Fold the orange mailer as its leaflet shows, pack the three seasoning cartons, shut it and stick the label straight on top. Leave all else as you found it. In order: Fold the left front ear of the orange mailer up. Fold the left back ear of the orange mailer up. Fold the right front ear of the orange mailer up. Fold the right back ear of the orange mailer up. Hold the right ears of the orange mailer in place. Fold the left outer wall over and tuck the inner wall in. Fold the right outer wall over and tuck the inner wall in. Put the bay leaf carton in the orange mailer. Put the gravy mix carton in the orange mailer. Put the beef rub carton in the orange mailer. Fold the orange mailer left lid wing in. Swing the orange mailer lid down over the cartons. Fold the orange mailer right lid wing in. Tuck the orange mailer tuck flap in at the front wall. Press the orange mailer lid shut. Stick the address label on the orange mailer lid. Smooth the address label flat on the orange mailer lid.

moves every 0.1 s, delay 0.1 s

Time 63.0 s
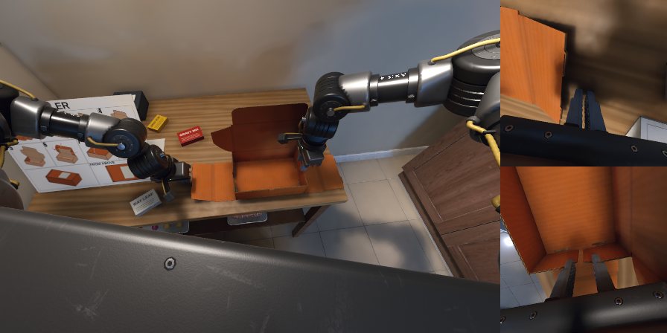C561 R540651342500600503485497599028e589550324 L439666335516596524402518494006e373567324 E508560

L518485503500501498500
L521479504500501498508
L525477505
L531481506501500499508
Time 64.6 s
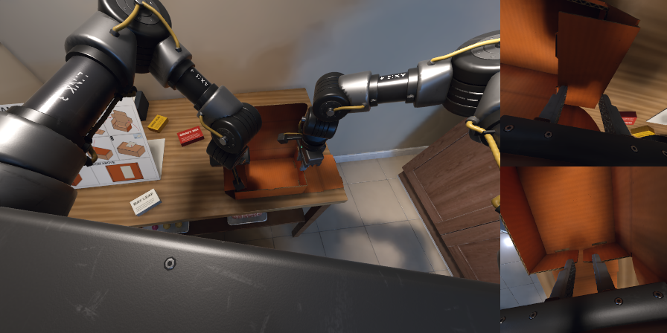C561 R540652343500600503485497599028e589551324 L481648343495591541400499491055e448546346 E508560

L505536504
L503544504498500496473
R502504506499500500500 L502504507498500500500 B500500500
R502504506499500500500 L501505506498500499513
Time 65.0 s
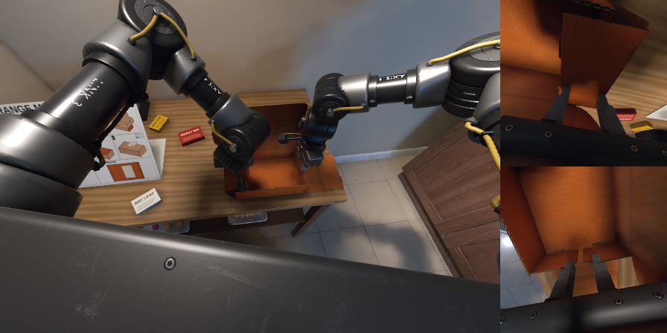C560 R541652343501600504485496599028e589551325 L481648344491589544401495490030e454548345 E508560

L502505506499500498500
L501505502
hold
hold
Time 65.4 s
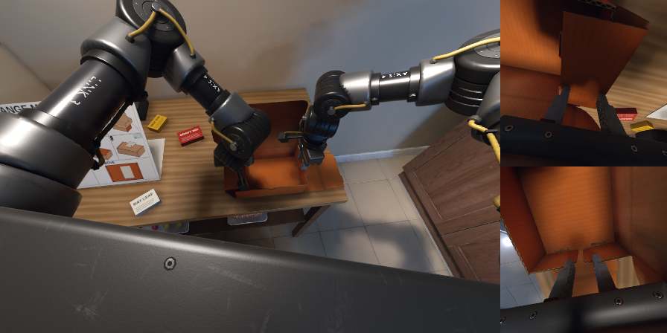C561 R541651343501600504485496599030e589550323 L482648344492589544401496490050e453547344 E508560

hold
hold
hold
hold
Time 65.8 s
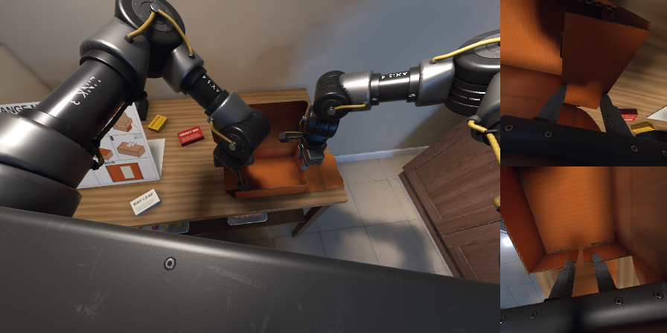C561 R541651343501600504486496599030e589550323 L482648344492589544401496490054e453547344 E508560

hold
hold
R500510501499500500496 L491502501499501495518
R500513500499500500495 L484499501498503490522
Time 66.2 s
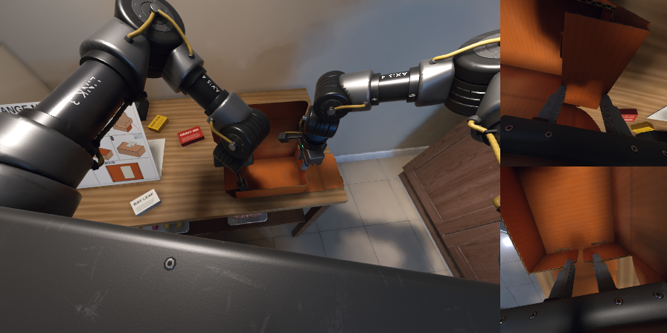C561 R541651343500600504486496599029e589550323 L481648344494590544401498490055e451547345 E508560

R501516500 L477500500498505486500
R501518500 L479502499500507484500
R501518498 L486505498501508482500
L496506498501509481500
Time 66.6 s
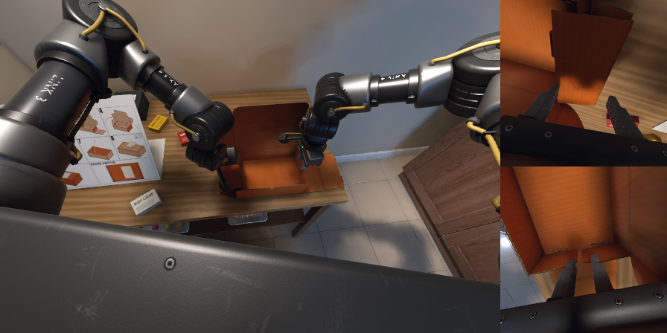C561 R541652344501600506486494599024e590551324 L475648343512589543401515497076e432549347 E508560

L503506500501509481500
L507505501502509482496
L515504502502507485500
L523503503502505490490e481523487
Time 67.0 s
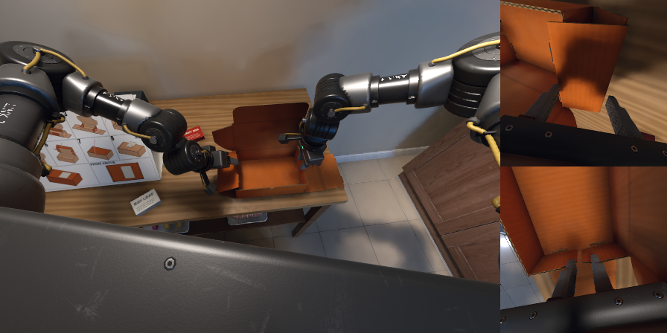C561 R541652344501600507486494599024e590551323 L476650342537583542408537508072e397563338 E508560

L532504504500502496500
L533505505499499503493
L524508505498495510500
L513509505498493516495
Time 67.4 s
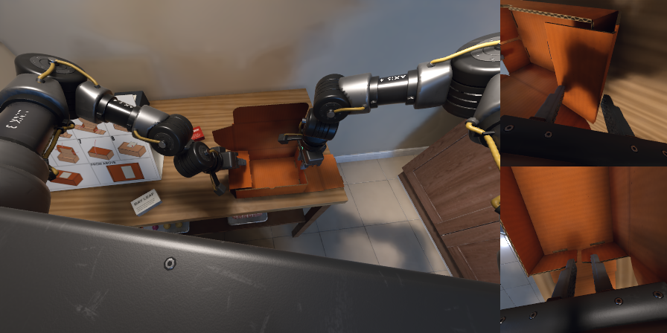C561 R541652344501600507486493599024e590551324 L485651343540581542409540509059e399568338 E508560

L505510506497492518500
L503510506497491519495
L500511507498491519500
L499512507498492519493
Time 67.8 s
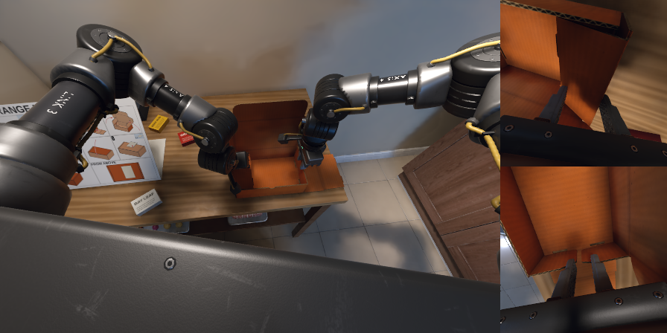C561 R541652344501600507486493599025e589551324 L486654344515589543402518497051e429560346 E508560

L497517506499494513500
L497522504499497507490e520510496
L495523503499499503483e503514498
L493520502500500501472e498513498
